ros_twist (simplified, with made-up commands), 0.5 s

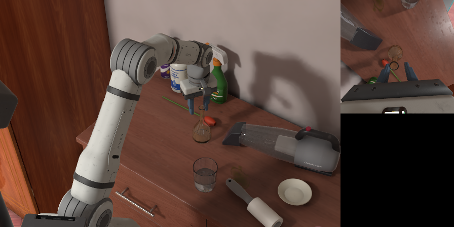R 583 -254 949, 0 0 -100, -44 90 0, 40. Camera -785 -347 2227, 72 10 -69, 10 -99 -4

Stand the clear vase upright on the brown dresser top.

twist: {linear: {x: 0.001, y: 0.000, z: 0.001}, angular: {x: 0.00, y: 0.01, z: 0.00}}
gripper: {position: 0.018}
